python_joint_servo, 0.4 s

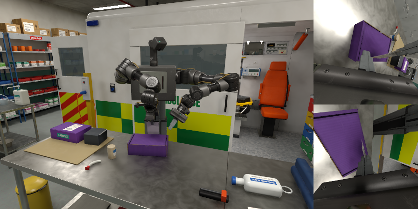R joints 107 -15 -128 61 -69 64 75, 480 28 185, -50 2 -86, -86 3 50, 0. L joints 92 48 -111 136 -34 -31 -15, 452 139 140, 39 -53 -75, -3 -82 57, 0. Torso joints 835. Base. Camera 1543 139 586, -96 -8 -26, -8 100 -1
right.servo_j([1.871, -0.265, -2.225, 1.058, -1.196, 1.119, 1.304])
right.gripper.move(0.000)
left.servo_j([1.609, 0.839, -1.944, 2.366, -0.597, -0.536, -0.259])
left.gripper.move(0.000)
torso.move(0.835)
base.move(0.000, 0.000, 0.000)

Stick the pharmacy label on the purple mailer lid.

right.servo_j([1.819, -0.277, -2.251, 1.011, -1.162, 1.037, 1.303])
left.servo_j([1.567, 0.698, -1.935, 2.333, -0.607, -0.618, -0.188])
